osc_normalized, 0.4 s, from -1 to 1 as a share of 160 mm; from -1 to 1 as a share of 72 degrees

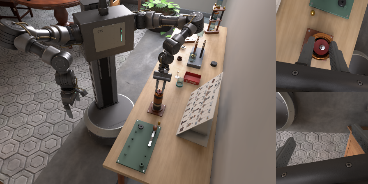R 458 -358 962, 0 0 -100, 83 -56 0, 110. L 514 160 904, 36 -35 -87, -70 -71 0, 29. Base. Camera 1209 -407 1764, -61 36 -70, 48 88 3

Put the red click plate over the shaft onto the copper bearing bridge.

[0.000, 0.000, 0.000, 0.000, 0.000, 0.000, -1.00, -0.002, -0.002, -0.004, 0.000, 0.000, 0.000, 0.20, 0.000, 0.000, 0.000]
